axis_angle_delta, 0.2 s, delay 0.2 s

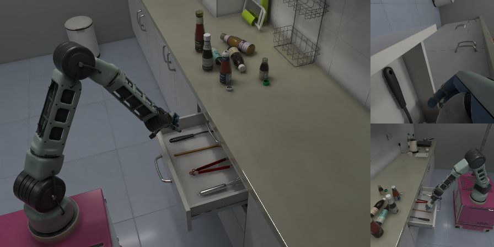R 526 -649 696, -5 -62 -78, 100 -2 -5, 14, tips 12 21 105, 13 58 105, 6 37 62, -8 34 55, -18 32 50. Camera -691 -365 1810, 73 -19 -66, -30 -95 -6

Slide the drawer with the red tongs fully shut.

position: 3.5 8.9 1.1; rotation: -0.58 -0.39 0.71 1.7; gripper: 1.4; thumb: -0.1 -0.1 0.0; index: 0.0 0.0 0.0; middle: 0.0 0.0 0.0; ring: 0.0 0.0 0.0; little: 0.0 0.0 -0.1
